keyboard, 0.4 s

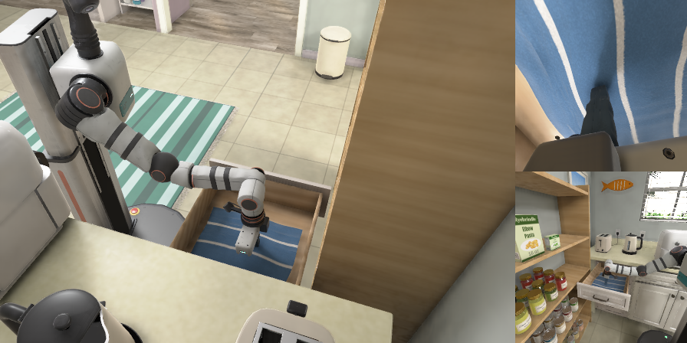R 17 952 657, 7 100 -1, -28 1 -96, 0. Camera 1699, 2 70 71, 100 -3 0

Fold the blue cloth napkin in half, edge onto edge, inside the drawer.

> d13 f1 w39
